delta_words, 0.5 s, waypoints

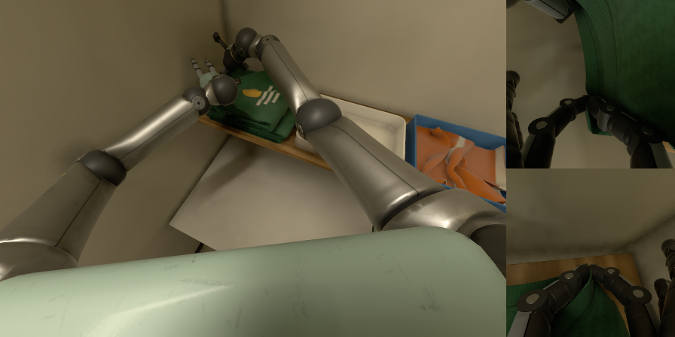R -116 419 752, -43 66 62, 51 -39 77, 0, tips 0 -8 145, 23 78 145, 0 3 147, -23 77 145. L -176 411 606, -41 48 77, 14 87 -47, 0, tips 0 6 144, 23 -78 145, 0 -5 148, -23 -87 142. Base. Head -6 59. Camera 1652, 0 86 51, 100 0 0

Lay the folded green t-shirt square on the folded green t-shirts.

R left 8 down 1 away 4 tipnear 1 tipleft 1t500532478i500500500m500455460r500501500 L left 2 ccw 2 tipleft 2t500471480i500500500m500548459r500498498 B500500500
